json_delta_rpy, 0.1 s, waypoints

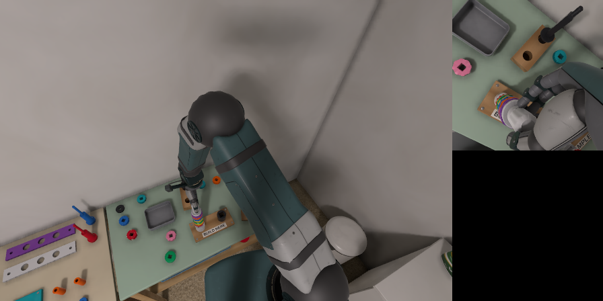R 401 239 233, -59 -9 -80, 79 13 -60, 33, tips 14 23 124, 24 70 125, 6 72 125. Base. Camera 15 164 1055, 62 -8 -78, -12 -99 0

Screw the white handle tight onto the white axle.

{"arm": {"position": {"x": 0.0, "y": -0.9, "z": -0.6}, "rotation": {"roll": -0.1, "pitch": 0.5, "yaw": -29.2}, "grip": 0.19, "thumb": {"thumb_x": 1.3, "thumb_y": 7.6, "thumb_z": -1.8}, "index": {"index_x": -0.3, "index_y": -2.3, "index_z": -0.7}, "middle": {"middle_x": -0.1, "middle_y": -4.2, "middle_z": -1.0}}, "base": {"forward": -0.5, "left": 0.0, "turn_left": 0.0}}
